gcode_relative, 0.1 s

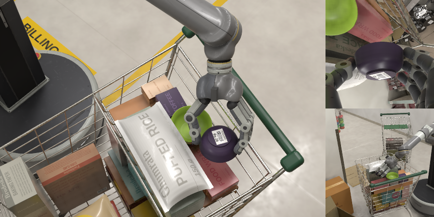R 936 78 1043, 47 -46 -75, 84 49 23, 91, tips 0 -59 176, 30 54 178, 0 55 178, -30 53 178. Camera 1172 -383 2085, -34 36 -87, 74 68 0

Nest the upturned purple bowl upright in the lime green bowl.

G91 G1 X-3.4 Y2.1 Z2.1 A1.6 B-2.5 C-3.2 S76.7
